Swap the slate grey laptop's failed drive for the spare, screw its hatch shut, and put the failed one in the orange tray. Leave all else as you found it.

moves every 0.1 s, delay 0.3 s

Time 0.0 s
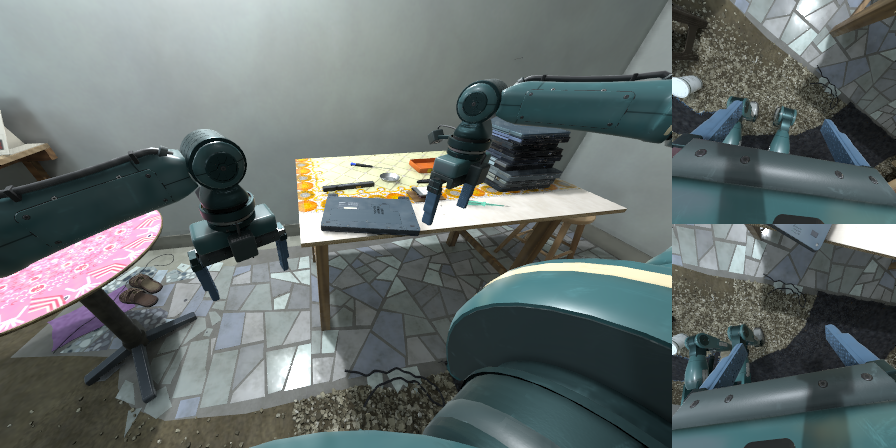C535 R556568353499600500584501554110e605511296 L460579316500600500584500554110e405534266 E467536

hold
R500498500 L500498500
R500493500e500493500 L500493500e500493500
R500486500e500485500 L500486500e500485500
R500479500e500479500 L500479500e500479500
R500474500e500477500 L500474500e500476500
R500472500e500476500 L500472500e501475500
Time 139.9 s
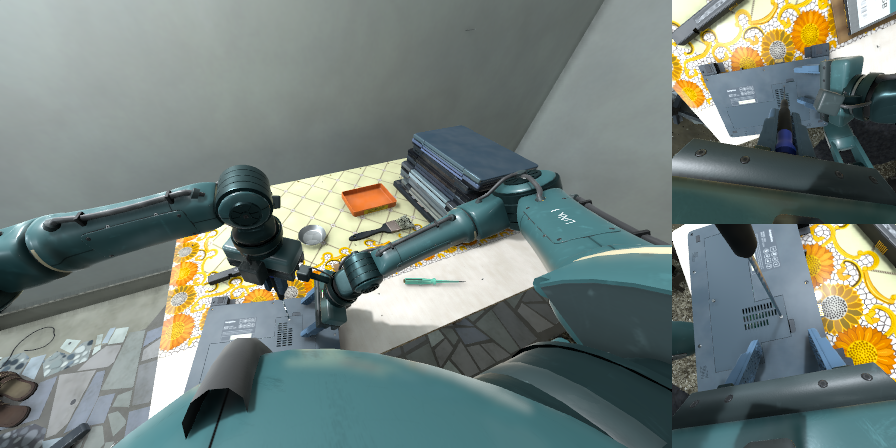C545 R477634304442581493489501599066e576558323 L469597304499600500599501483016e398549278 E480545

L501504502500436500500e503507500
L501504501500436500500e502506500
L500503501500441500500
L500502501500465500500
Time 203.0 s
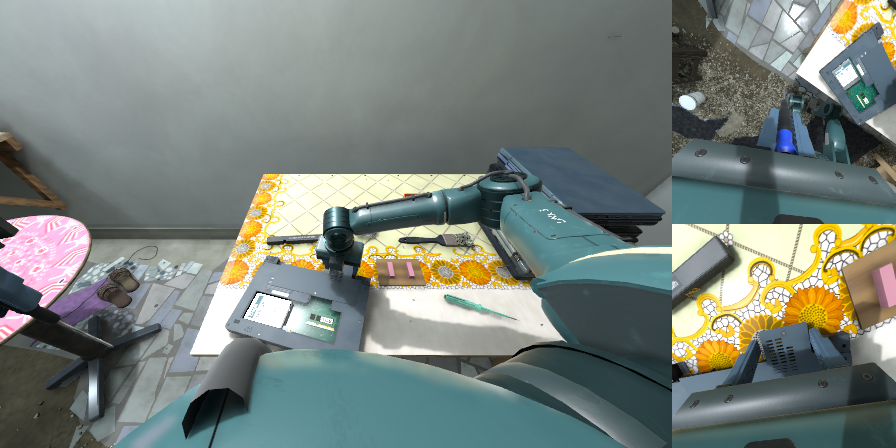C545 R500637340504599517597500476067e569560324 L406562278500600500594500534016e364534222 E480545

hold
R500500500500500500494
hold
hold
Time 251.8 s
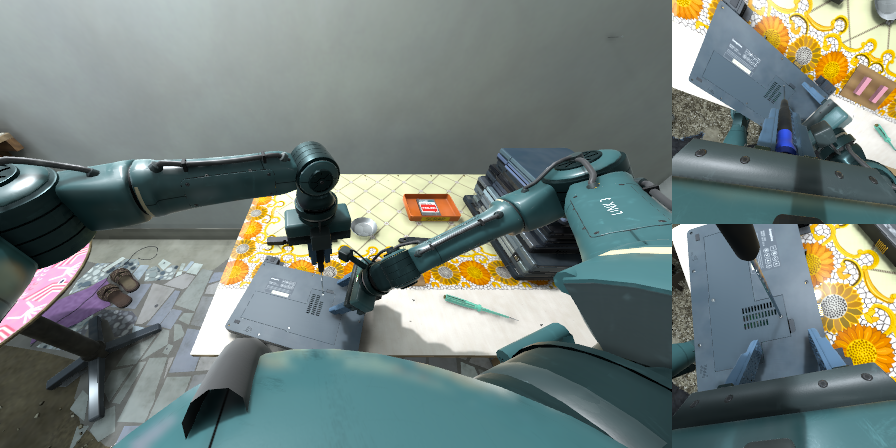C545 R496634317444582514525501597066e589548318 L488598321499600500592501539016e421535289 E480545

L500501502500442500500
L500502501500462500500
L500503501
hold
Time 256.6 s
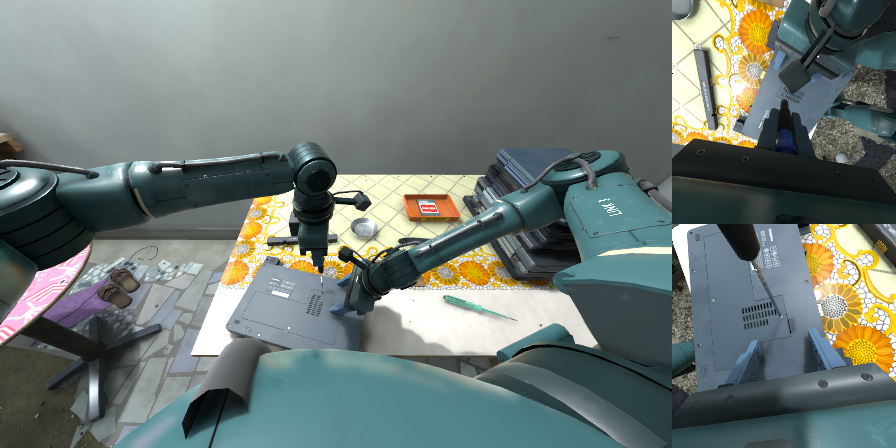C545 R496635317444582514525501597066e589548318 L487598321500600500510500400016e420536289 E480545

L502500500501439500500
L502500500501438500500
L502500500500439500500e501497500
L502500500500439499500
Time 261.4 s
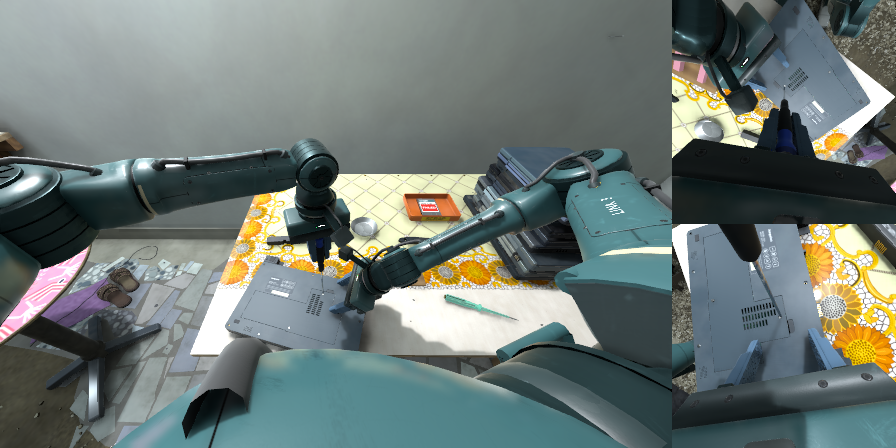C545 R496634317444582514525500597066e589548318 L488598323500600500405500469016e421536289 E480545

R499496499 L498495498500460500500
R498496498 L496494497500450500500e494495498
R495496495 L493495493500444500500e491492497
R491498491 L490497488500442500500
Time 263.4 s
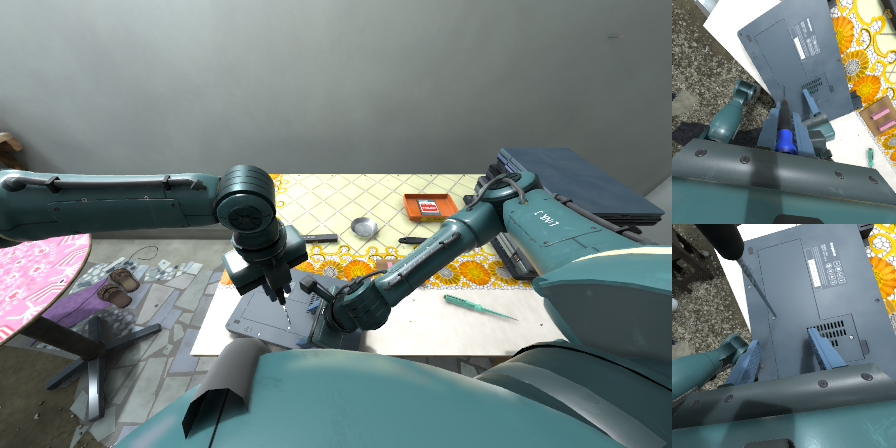C545 R478633298445582514525500597066e571560324 L470595300500600500575500566016e399530279 E480545

L500500501500481499500
L500500500
hold
hold
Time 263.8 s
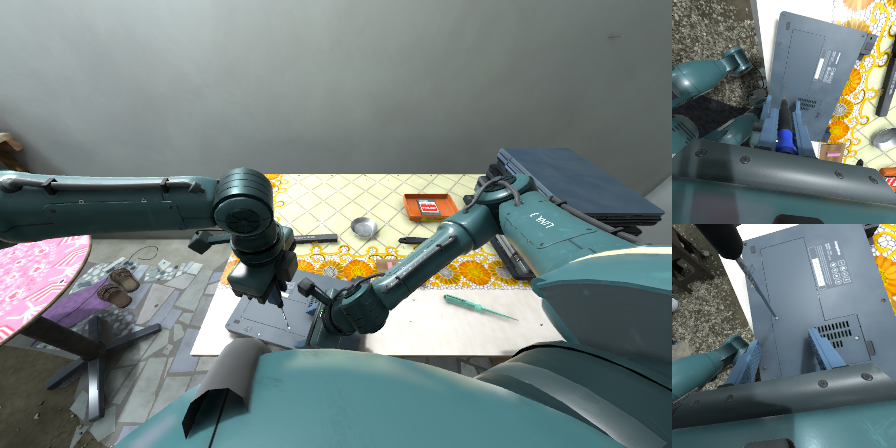C545 R478634297445582514525500597066e570561324 L470596300500600500525500597016e399530278 E480545

hold
R500502500 L501501500500500501500
R500503500 L501502500
R500504500 L501503500
R500504501 L500504500
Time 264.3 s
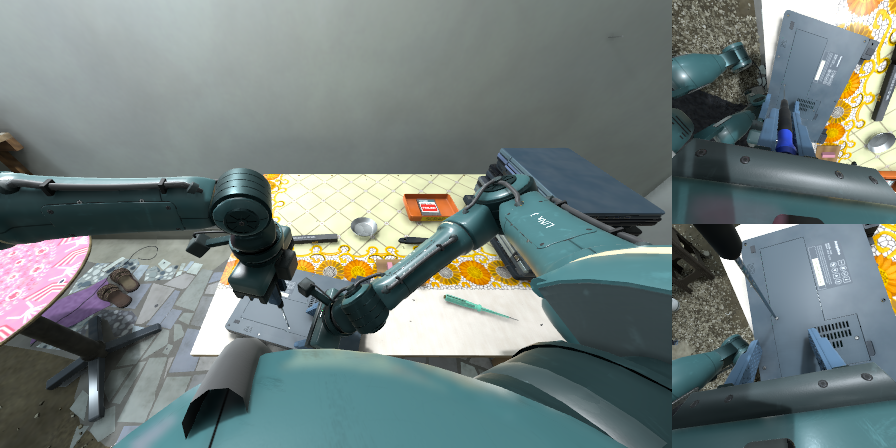C545 R478634297445582514525500597066e570562324 L470596299500600500523500597016e399530278 E480545

L500505500
L500505500
hold
hold
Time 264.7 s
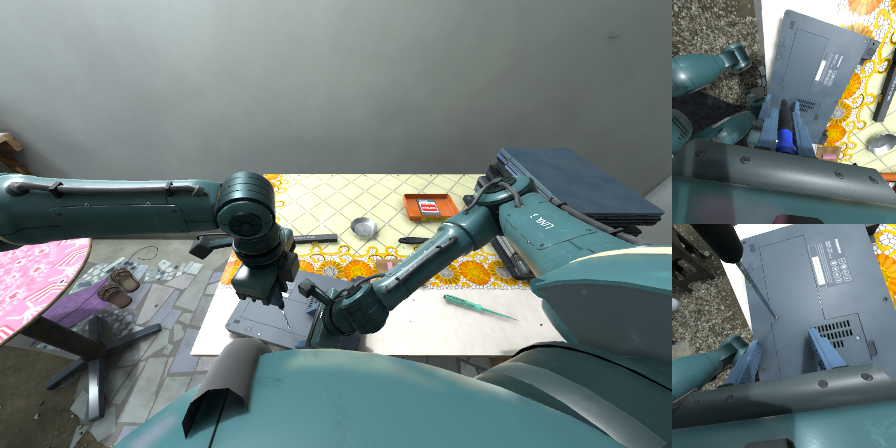C545 R478635297444582513524501597066e570562323 L470597300499600500522500597016e399531279 E480545

L499504500500525500500
L498504500500550500500e498502499
L498504499500562500500e499500499
L498504500500563500500e498502499
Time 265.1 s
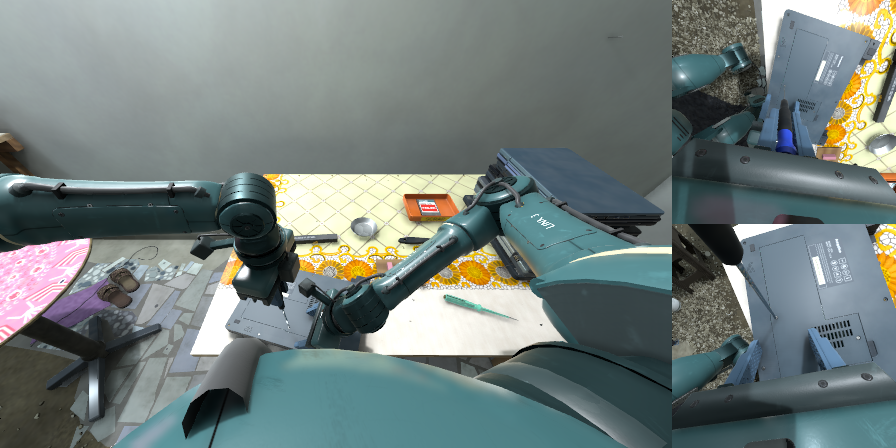C545 R478635297444582513524501597066e570562323 L470597300499600500525500597016e399531279 E480545

L498504500500564500500e498503499
L497504500499563500500e496501498
L497504500500563500500
L497504501500563500500
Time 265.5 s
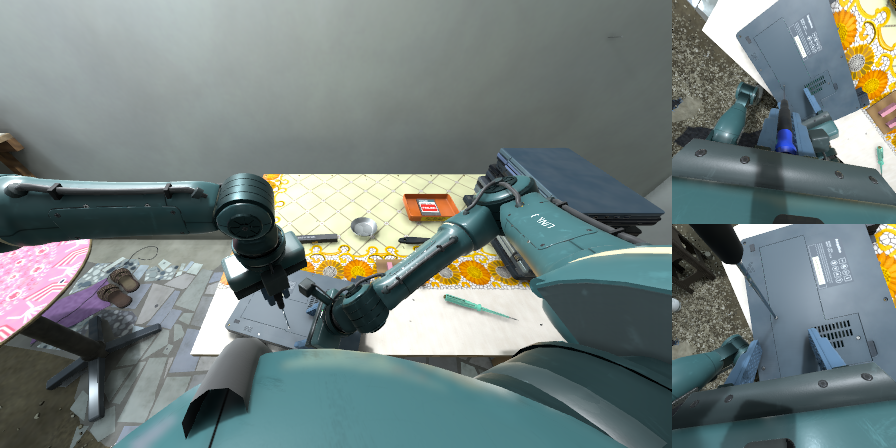C545 R478635297444582513524501597066e570562323 L470598299499600500590501543016e399531279 E480545

L498504501500563500500
L498503502499563500500e500501500
L498504502499563500500
L498504502500563500500
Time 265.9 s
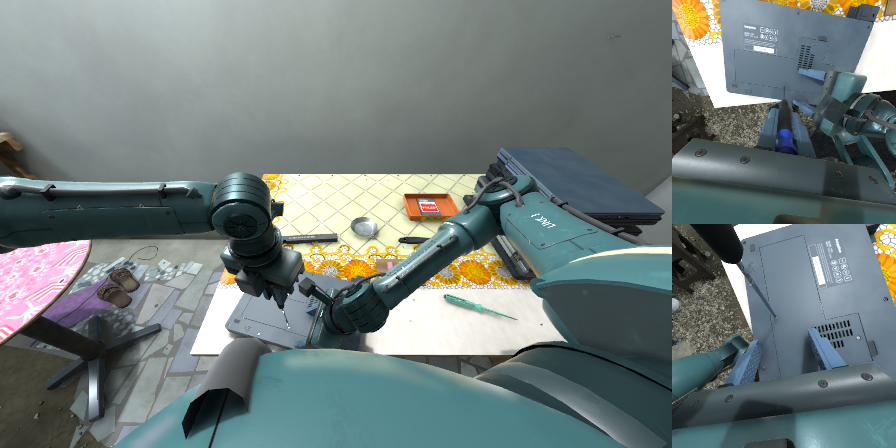C545 R478634297444582513524501597066e570562324 L469597299499600500585501447016e398532278 E480545

L499504502500563500500e500501500
L499504502500563500500e500501500
L500504503500563500500e502502501
L500504502500563500500e502502501
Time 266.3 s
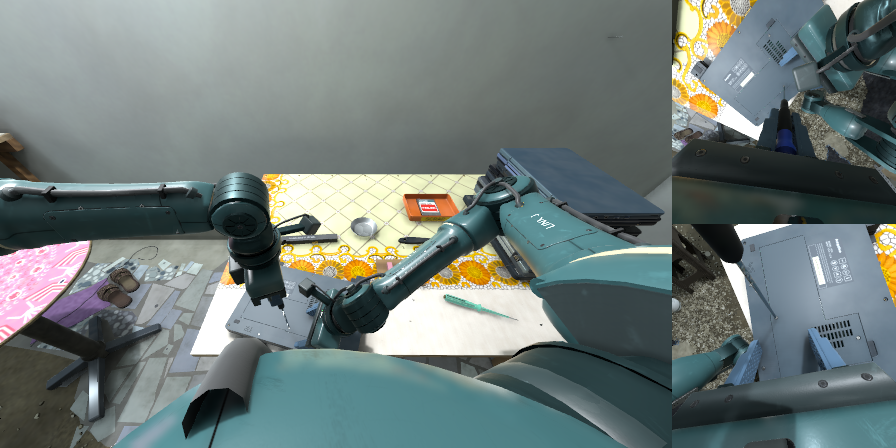C545 R478635297444582513524501597066e570562324 L468597300499600500511500401016e397532278 E480545

L501503502500563500500e501502501
L501503502500563500500
L501503502500563500500
L502503501500563500500
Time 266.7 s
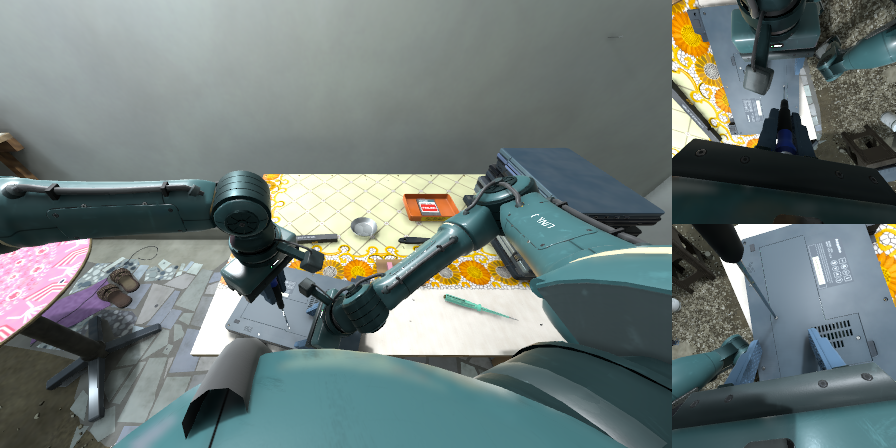C545 R478635297444582513524501597066e570562323 L469598301499600500430499429016e398532278 E480545

L502503501500563500500e502499501
L502503500499563500500
L501503500499563499500
L501503499500558499500
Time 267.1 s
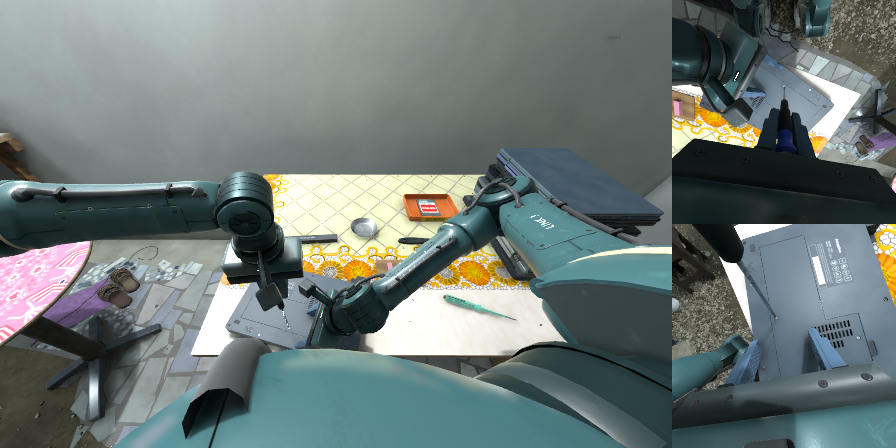C545 R478635297444582513524501597066e570562323 L469598301499600500400499499016e398533279 E480545

L501501499500534499500
L500500500500505500500
L500500501500473500500e500496500
L499500501500451500500
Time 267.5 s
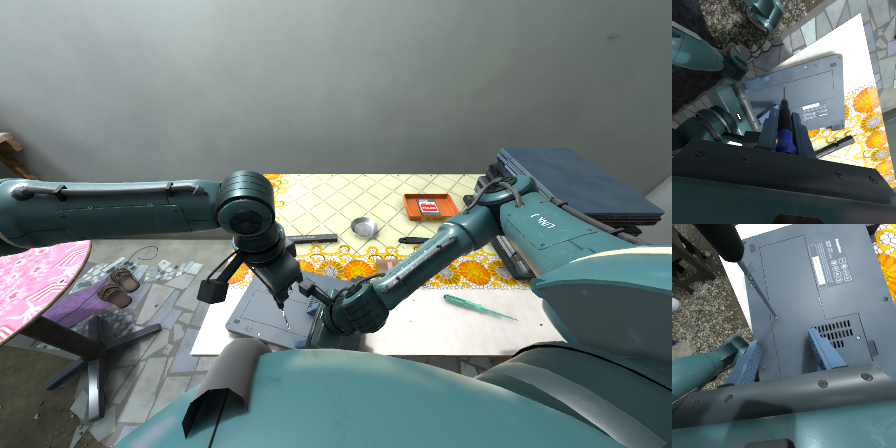C545 R478635297444582513524501597066e570562323 L470597301499600500432499573016e399533279 E480545

L498500501500441500500
L498500501501439500500e499498499
L498500501501438500500
L498500500500439500500
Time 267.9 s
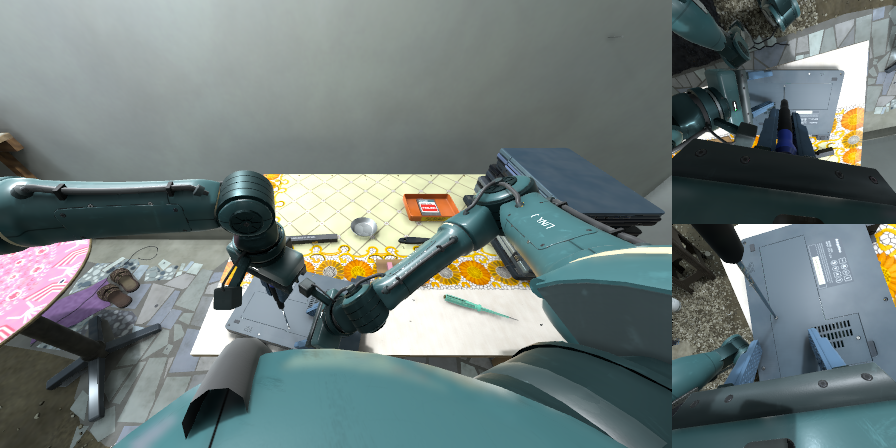C545 R478635297444582513524501597066e570562323 L469597301499600500404499527016e399532279 E480545

L498500499500439500500e498499499
L498500499501438500500
L499500499501438500500
L499500498500439500500e499496499
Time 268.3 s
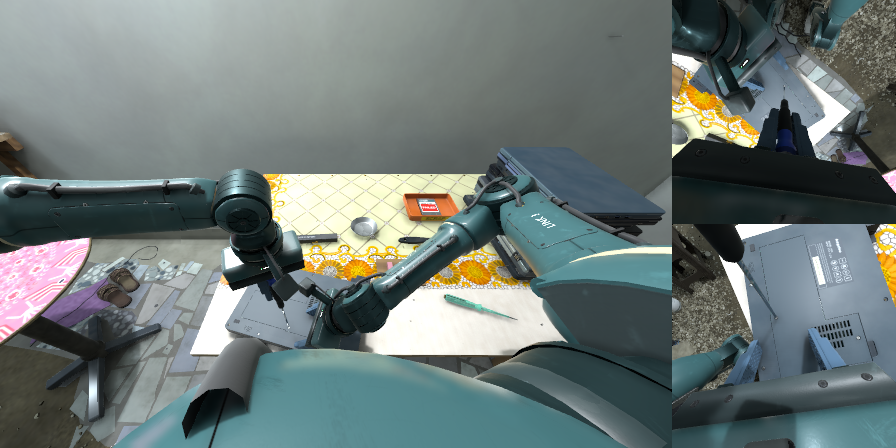C545 R478634297444582513524501597066e570562323 L469597301499600500412499452016e398532278 E480545

L499500498500439500500
L500500498500438500500
L500500498500438500500
L501500499500438500500
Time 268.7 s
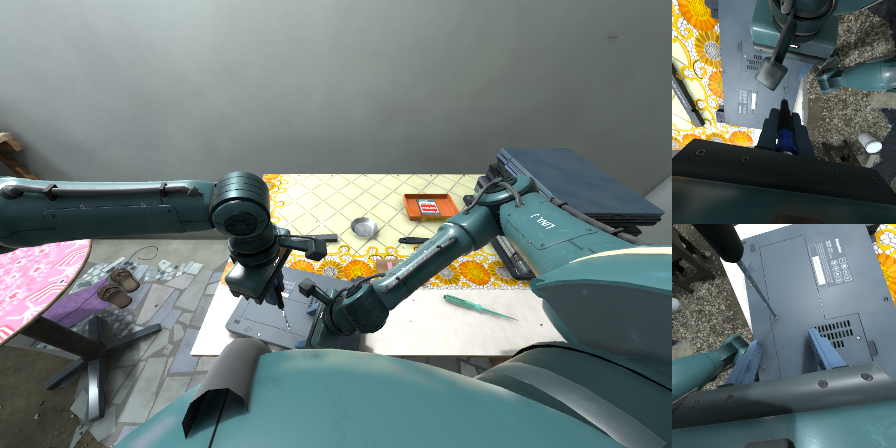C545 R478634297444582513524501597066e570562323 L468597300499600500481500402016e398531278 E480545

L501500499501439500500e500497500
L501500499501439500500
L502500499501438500500
L502500500500438499500e500498500
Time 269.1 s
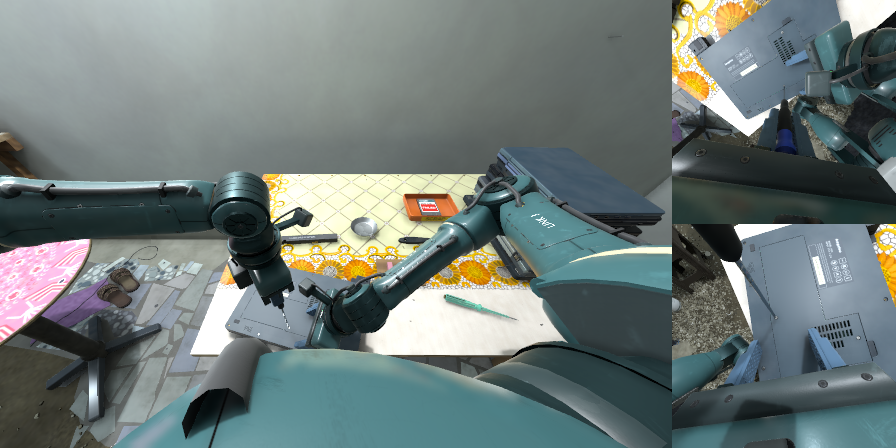C545 R478634297444582513524501597066e570562323 L469597299499600500572501431016e398531278 E480545

L502500500500438499500
L501500501500438500500
L502500501500439500500e502496501
L502500501501439500500
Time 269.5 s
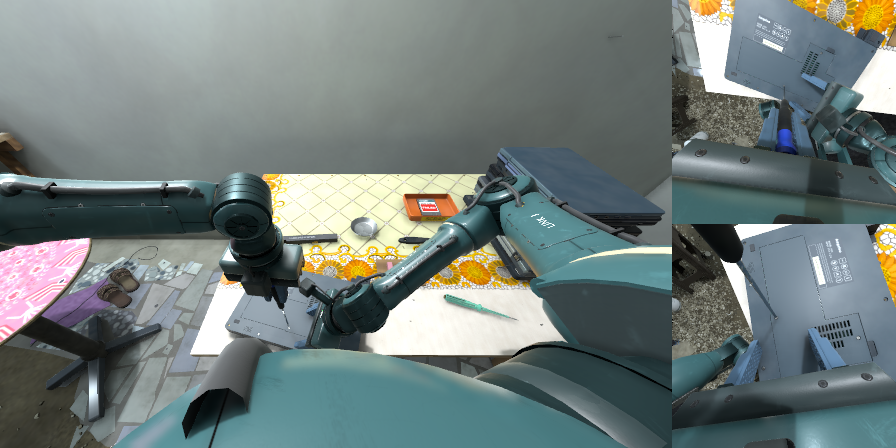C545 R478634297444582513524501597066e570562323 L469597299499600500600501501016e398530278 E480545

L501500502501438500500
L501501502501442500500
L500502501500463500500
L500503500500485500500
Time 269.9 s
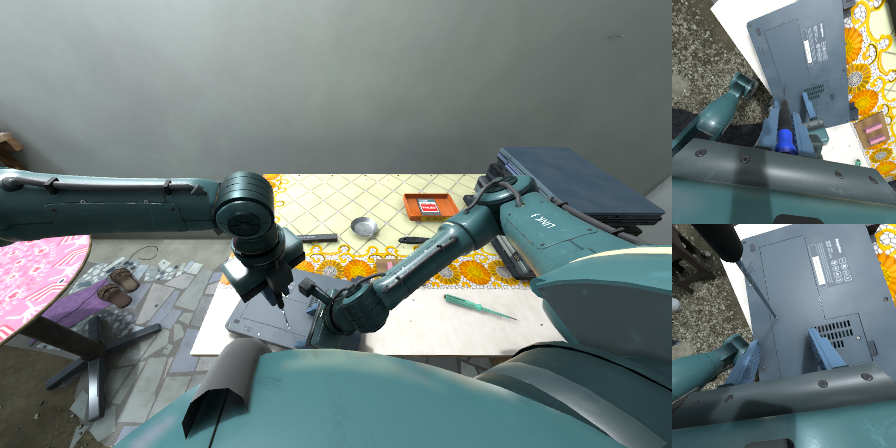C545 R478634297444582513524501597066e570562323 L470597299499600500553500585016e399529279 E480545

hold
hold
L499503499500525500500
L498503499500550500500e498502499
